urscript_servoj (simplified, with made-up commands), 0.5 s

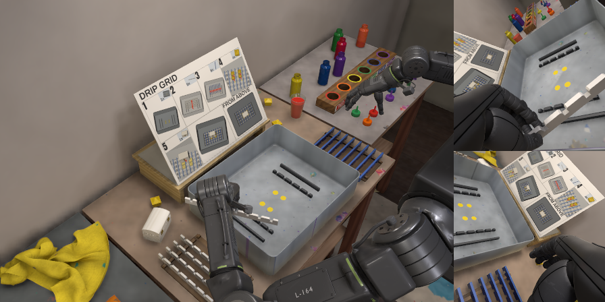R joints -7 76 7 123 78 -60 0, 434 -329 240, 0 0 -100, 86 51 0, 81, tips 13 -10 103, 18 89 104, 3 90 105, -11 90 102, -24 88 86. L joints 37 48 -44 102 74 -64 -26, 504 179 150, 0 0 -100, -49 87 0, 2, tips 12 -31 104, 21 -45 106, 5 -46 105, -8 -33 48, -18 -34 43. Torso joints 804. Base. Camera 14 691 1060, 50 -51 -70, -71 -70 0
right: servoj([-0.1308, 1.3238, 0.1214, 2.1387, 1.3625, -1.0470, -0.0087])
right: rq_move(0)
right: set_thumb([0.013, -0.010, 0.103])
right: set_index([0.018, 0.089, 0.104])
right: set_middle([0.003, 0.090, 0.105])
right: set_ring([-0.011, 0.090, 0.102])
right: set_little([-0.024, 0.088, 0.086])
left: servoj([0.6518, 0.8407, -0.7601, 1.7718, 1.2973, -1.1211, -0.4553])
left: rq_move(249)
left: set_thumb([0.012, -0.031, 0.104])
left: set_index([0.021, -0.045, 0.106])
left: set_middle([0.005, -0.046, 0.105])
left: set_ring([-0.008, -0.033, 0.048])
left: set_little([-0.018, -0.034, 0.043])
set_torso([0.804])
set_base([0.000, 0.000, 0.0000])

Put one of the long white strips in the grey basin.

right: servoj([-0.1329, 1.3234, 0.1236, 2.1391, 1.3626, -1.0473, -0.0090])
left: servoj([0.7056, 0.5715, -0.8458, 1.7770, 0.7650, -1.1910, 0.2136])
left: rq_move(255)
left: set_thumb([0.014, -0.039, 0.102])
left: set_index([0.019, -0.040, 0.104])
left: set_middle([0.005, -0.042, 0.103])
left: set_ring([-0.009, -0.035, 0.047])
left: set_little([-0.018, -0.035, 0.042])
